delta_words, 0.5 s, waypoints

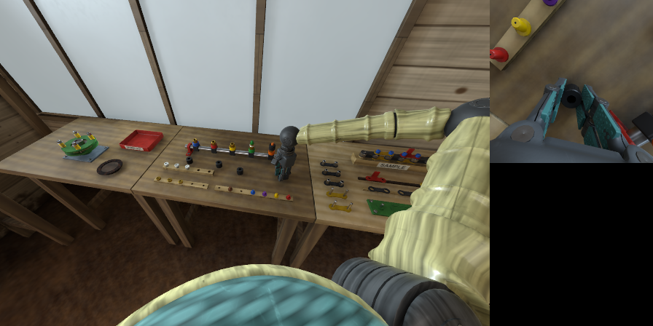R 186 636 591, -1 100 0, -35 0 94, 30. Head -22 43. Camera 666, 0 69 73, 100 0 0

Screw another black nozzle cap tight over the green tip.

R left 46 up 116 away 48 ccw 27 close 8
